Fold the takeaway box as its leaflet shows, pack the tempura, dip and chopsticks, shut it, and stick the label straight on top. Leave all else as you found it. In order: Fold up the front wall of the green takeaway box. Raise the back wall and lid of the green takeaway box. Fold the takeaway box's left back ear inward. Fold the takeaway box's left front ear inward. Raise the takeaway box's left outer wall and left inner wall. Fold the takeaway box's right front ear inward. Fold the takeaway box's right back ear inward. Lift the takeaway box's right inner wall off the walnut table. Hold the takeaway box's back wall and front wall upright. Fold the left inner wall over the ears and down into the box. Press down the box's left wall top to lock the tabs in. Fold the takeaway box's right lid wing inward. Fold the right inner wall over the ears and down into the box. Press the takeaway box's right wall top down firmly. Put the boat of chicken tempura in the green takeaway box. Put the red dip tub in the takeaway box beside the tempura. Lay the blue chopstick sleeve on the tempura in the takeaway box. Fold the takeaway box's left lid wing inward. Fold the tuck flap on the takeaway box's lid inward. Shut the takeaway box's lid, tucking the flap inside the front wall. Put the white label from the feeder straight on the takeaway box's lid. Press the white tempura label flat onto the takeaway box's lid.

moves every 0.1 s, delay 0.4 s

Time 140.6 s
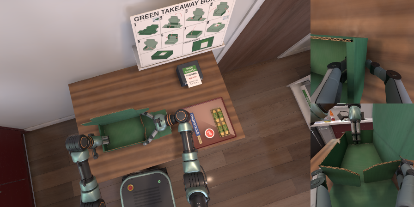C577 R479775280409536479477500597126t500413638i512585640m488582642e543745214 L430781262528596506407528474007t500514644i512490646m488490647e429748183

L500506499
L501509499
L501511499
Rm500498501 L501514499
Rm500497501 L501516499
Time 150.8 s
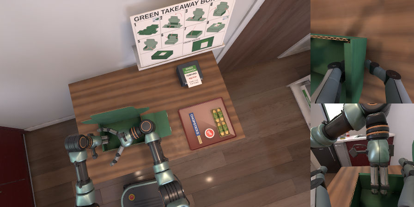C577 R438756255410517459460508591126t500411637i512588638m488595634e517736203 L429781262528596507407529476008t500513644i512488648m488487647e426740180

R549495512503506496500i500490502 L495461500504501492500t500501501
R548495511504508494500i500488501m500489504 L500465499501498496500t500497501i500506500m500504501
R549494512504509493500t500502500i500487500m500487502 L504477500497493496500t500495500
R548495514504509494500t500503499i500488500m500488500 L506491501494488495500m500504500
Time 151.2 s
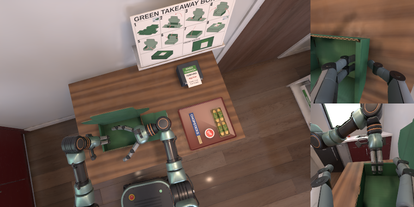C577 R459752259410518460462510592126t500423644i512577644m488585640e529738204 L429773262532594509409533476024t500521644i512479647m488480646e424739180

R543495516504509495500t500507499i500488500m500488500 L506498502493485494500t500495500i500506500m500506500
R538496517503509495500t500510500i500488500m500489500 L506499502493484494500t500498499i500502499m500503499
R535495518502509496500t500510500i500488500m500488500 L505499502493484494500t500495498i500505498m500505498
R533495519502509496500t500509500i500488500m500488500 L505498501493484493500t500498499i500502499m500502499
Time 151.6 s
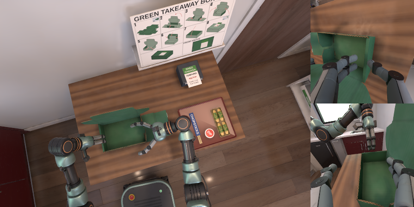C577 R479750265408528472473508596120t500430646i512563647m488570647e545741203 L429759262540591513413542474020t500519646i512482647m488482647e420737183

R530495520502509496500t500508500i500488500m500488500 L505498501492484493500t500495499i500504499m500504499
R523496521502508497500t500508500i500488500m500488500 L506499501493484494500t500492497i500506498m500506498
R513497523501507498500t500508500i500489500m500488500 L506499502493484494500t500492497i500507498m500506498
R503497526501506498500t500509500i500495500m500488500 L506498502493484493500t500502501i500499501m500499501
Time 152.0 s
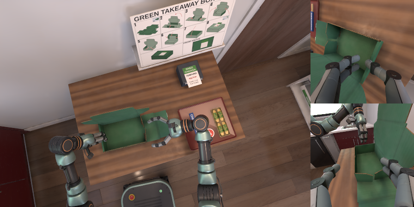C577 R497748273408535486487505599096t500440646i512549647m488556647e559739203 L432758263545588513426545451011t500515645i512487646m488487646e420737183

R496498528501505498500t500510500i500495500m500489500 L505498502493484493500t500501501i500500501m500500501
R493498529501505498500t500510500m500495500 L505499501493484494500t500506503i500495502m500496502
R492498528501505498500t500510500m500496500 L505499501493485494500t500504502
R492498528501505498500t500500499 L506499501493485493500m500497501
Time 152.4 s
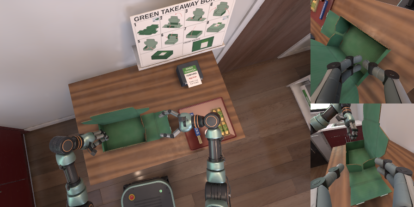C577 R508747283408540498499503600072t500449646i512536647m488542647e565735206 L435758264550585515445545429000t500507642i512493644m488492644e419737183

R492499529501506498500t500503499i500496499m500495499 L507501501492485493500i500498501
R492499528500505499500t500504500i500499500m500499500 L508503501492486493500
R492498528500505499500i500501500 L508505502492485493500
R491498525501505498500t500505500 L508506502492485493500
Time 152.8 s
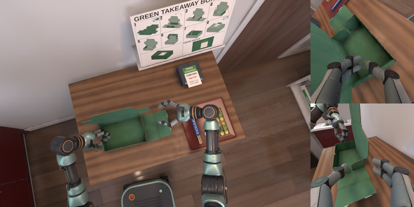C577 R505747296409542505506502600054t500460646i512531647m488533647e559729214 L437758266554582518468540414004t500511644i512490646m488490646e420738182

R489498522502505497500t500502500i500499500m500499500 L509506501492486493500
R487498517502505498500t500505499i500495499m500495499 L509506501492486493500
R485498512502505498500t500502500i500501500m500501500 L510507502491486492500
R484499506502504498500t500501500i500502500m500501500 L510509502491486492500
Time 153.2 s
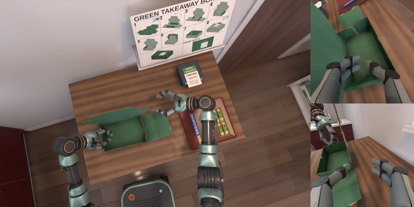C577 R502747310411543511513502599048t500464645i512530646m488530646e552719223 L441759267558579521492531405008t500513645i512488647m488488646e421739181

R483498500 L512511502491486493500
R485499497 L514516502492487493500
R490498496 L514523502493490494500
L510527501495493496500
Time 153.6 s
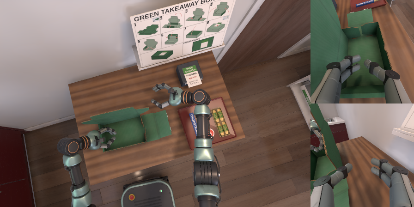C577 R497747318413546518520499598042t500469645i512528646m488528646e547711228 L445762268562575524516518403008t500513645i512488647m488488646e423740179

L505525500498496498500
L501521499
L499512499500500500500
hold
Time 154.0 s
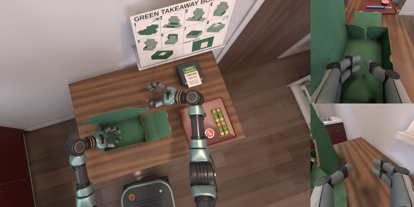C577 R491747319414546520522498598045t500468645i512531646m488530646e544713227 L451770270565571526534503406008t500513645i512488647m488488646e426742177

L500499499
hold
hold
hold
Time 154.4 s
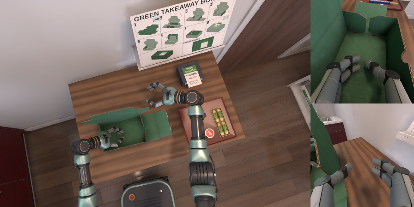C577 R491747319414546520522498598045t500468645i512531646m488530646e544713227 L452779270566571526538500407008t500513645i512488647m488488646e426743176

hold
R499498497
hold
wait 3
L500502499
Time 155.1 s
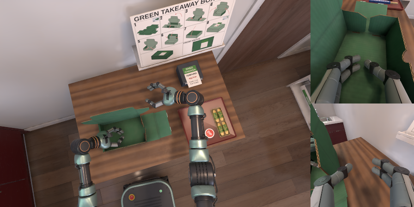C577 R491747319414546520522498598045t500468645i512531646m488530646e544714227 L452779270565571527538500407008t500513645i512488647m488488646e426743176

L500504499
hold
L499502498
Lm500499501
hold
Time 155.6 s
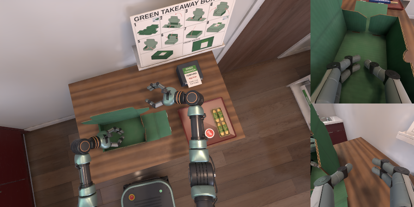C577 R491747318414546520522498598045t500468645i512531646m488530646e544714227 L452780270565571527538500407008t500513645i512488647m488488646e426743176

R499499496499499500500
R496499486497496500500 L500504498
R495500478495494500500 L500506498m500498502
R499500477497496500500 L500508497
R504499479499498500500 L500510497m500497502
R505499479500498500500 L500511496m500496503
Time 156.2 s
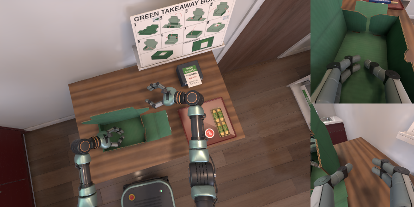C577 R491747318414546519521499598045t500468645i512531646m488530646e544714227 L452780271566571527538501407007t500513645i512488647m488489646e426743176

R504499479501498500500 L500513496m500495503
R501500479501498500500 L500515496m500494503
R498501480501498500500 Lm500493504
R495501482501498500500t500497501 L500515495m500492505
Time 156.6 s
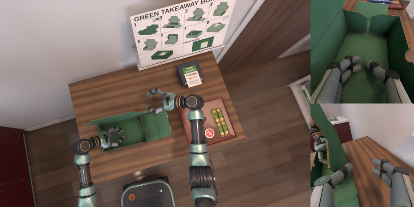C577 R490747309413547512516503599045t500469645i512531646m488530646e546721222 L452780271566570528538502407007t500513645i512488647m488491645e426743176

R492500484501497500500 Lm500491505
R487499486501496499500 Lm500490506
R483497490500495498500 Lm500489506
R479495492499494497500t500496500 Lm500488506
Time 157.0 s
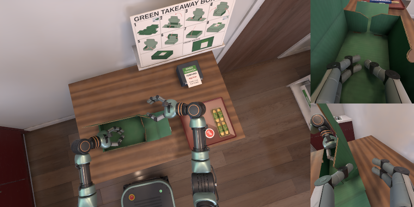C577 R491747300413547511513501599044t500470645i512531646m488530646e549730215 L452780271566570529538502407006t500513645i512488647m488492644e426742176

R478495494499493497500t500495500 Lm500487507
R476494497500493497500t500495501
R476495500500493497500t500501501i500497500m500497500 Lm500486507
R477496500500492498500t500503500i500498500m500498500 Lm500485507
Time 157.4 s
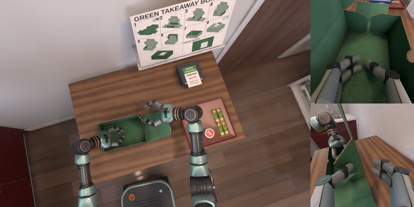C577 R487747294413549507507500600043t500470645i512531646m488530646e547732213 L452780271565570529538503407006t500513645i512488647m488492644e426742176

R480497500500493499500t500508498i500496499m500495499 Lm500484507
R482499501500496500500t500511497i500493499m500492499
R484500502t500511497i500492498m500492498 Lm500483507
R487500502t500506499i500495499m500494499 Lm500482507
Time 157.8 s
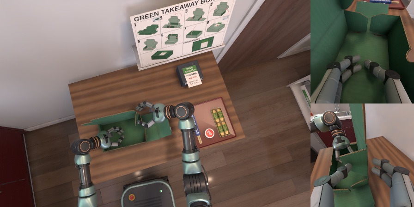C577 R478745292415553497497500600046t500467646i512531646m488530646e539728216 L452780271565570529538503407006t500513645i512488647m488491645e426742176

R490500502t500505500i500495500m500493499 Lm500481507
R492500503t500502501i500497501m500495500 L500516496
R494500503t500502500i500497500 Lm500480507
R496500503t500502500m500496500
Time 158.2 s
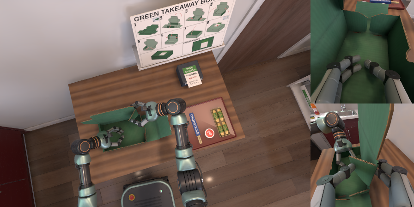C577 R470744292416553491490500599030t500477643i512525645m488525646e533724220 L452780271566570529538502407006t500513645i512488647m488491645e426742176

R497500503t500501500m500498500 Lm500479507
Rt500499500i500501500m500499499 Lm500478507
R498501502t500500501i500499501m500499500
Lm500477508
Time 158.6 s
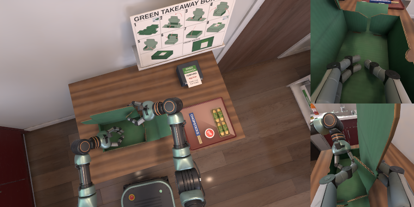C577 R467744293416553491490500599022t500481644i512520645m488520645e531722220 L452780271566570529538502407007t500513645i512488647m488491645e426742176

hold
Rt500502500m500498500 Lm500476508
Ri500499500m500497500
Rt500502500i500498500 Lm500475507
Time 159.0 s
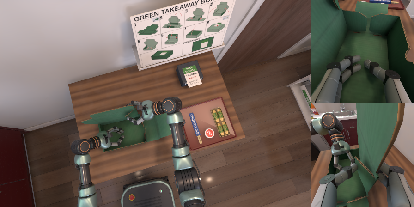C577 R466744293416553492490500599021t500481643i512520645m488519645e531721221 L452780271566570528538502407007t500513645i512488647m488490645e426742176

hold
Rt500503499i500497499m500496499 Lm500474507
Rt500505499i500497499m500495499
Rt500507497i500496498m500494498 Lm500473507
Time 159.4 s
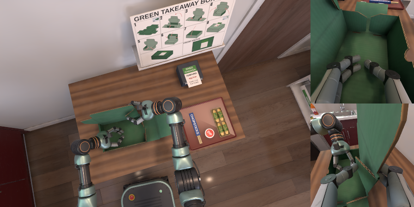C577 R466744293416553492490500600019t500482644i512519646m488519646e531721221 L452780271566570528538502407007t500513645i512488647m488490646e426742176

Rt500508497i500495498m500493498
Lm500472507
Rt500506498i500495499m500493498
Rm500493498
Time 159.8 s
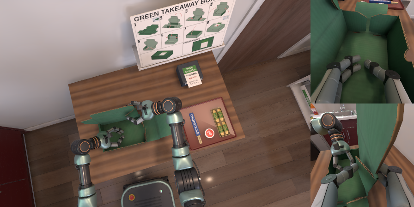C577 R466744293416553492490500600017t500483644i512517646m488518646e531721221 L452780271566570528538502407007t500513645i512488647m488490646e426742176

Ri500497500 Lm500471507
Rt500504499m500494498
Ri500498500 Lm500470506
Rt500505499
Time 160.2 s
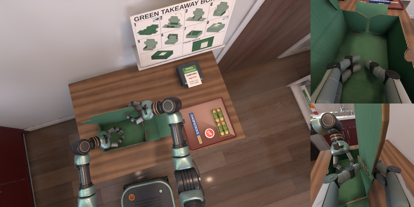C577 R466744293416553492490500600009t500488642i512514644m488514645e531721221 L452780271566570528538502407007t500513645i512488647m488490646e426742176

R500501502i500497500m500494499 Lm500470506
R500502504m500493498 Lm500470507
R500502504t500506498m500492498 Lm500470507
R500502503i500496499 Lm500470507
Rt500507498
Rt500508497i500495498m500491497 Lm500469507
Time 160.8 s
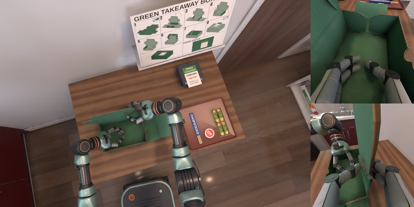C577 R466744293416553492490500600006t500489643i512512645m488513645e531721221 L452780271566570528537502407008t500513645i512488647m488489646e426743176

Rt500509496i500494498
Rt500504498i500497499m500495498
Rt500499500i500501500m500501500
Rt500498500i500502500m500502500
Rt500497500i500503500m500503500
Rt500496500i500504500m500504500
Rt500490500i500509500m500510500
Rt500480501i500516501m500516501
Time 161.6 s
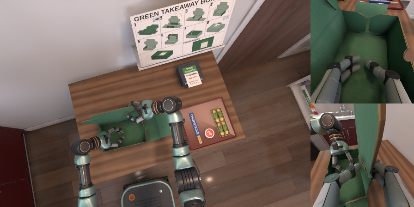C577 R466744294416553492490500600007t500488644i512512646m488513646e531720222 L452780270566570528537502407008t500513645i512488647m488489646e426743176

Rt500478501i500515501
Rt500480501 Lm500470507
Rt500487500
hold
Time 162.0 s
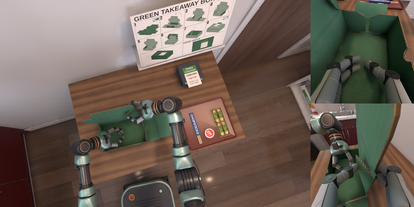C577 R466744294416553492490500600020t500481644i512518646m488519646e531720222 L452780270566570528537502407008t500513645i512488647m488489646e426743176

Rt500498500
Rt500502500
Rt500505501
Rt500507501
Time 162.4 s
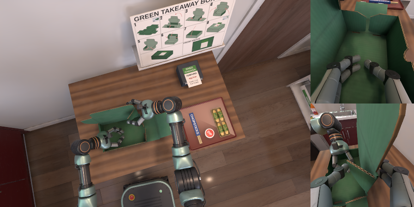C577 R466744294416553492490500600055t500459645i512531647m488531647e531720222 L452780270566570528537502407008t500513645i512488647m488489646e426743176

Rt500507501
Rt500507500
Rt500506500
Rt500506499
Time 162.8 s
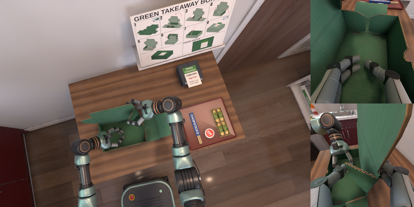C577 R466744294416553492490500600054t500459645i512531647m488531647e531720222 L452780270566570528537502407008t500513645i512488647m488489646e426743176

hold
R505502503500499500500t500504499
R512502504500498500500
R518502505500497500500
